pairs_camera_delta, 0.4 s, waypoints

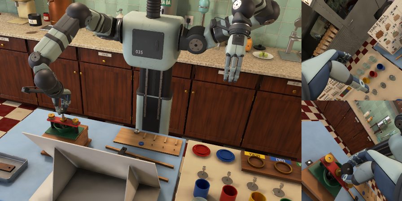R -352 33 1045, -6 86 51, 17 -49 85, 30, tips 12 18 104, 20 60 105, 5 60 105, -8 36 47. L 242 -89 832, -6 86 51, 25 -48 84, 81, tips 13 10 103, 18 -89 104, 3 -89 105, -11 -90 102. Base. Camera 776, 6 -86 -51

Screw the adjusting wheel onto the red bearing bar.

R: position x=+0 y=-3 z=-2 rotation rx=+0.2 ry=+0.0 rz=+0.0 grip=-15 thumb thumb_x=+1 thumb_y=+16 thumb_z=-4 index index_x=+0 index_y=-7 index_z=-1 middle middle_x=+0 middle_y=-7 middle_z=-2 ring ring_x=+0 ring_y=+0 ring_z=+0 | L: position x=+1 y=+1 z=-1 rotation rx=+0.0 ry=+0.0 rz=-0.1
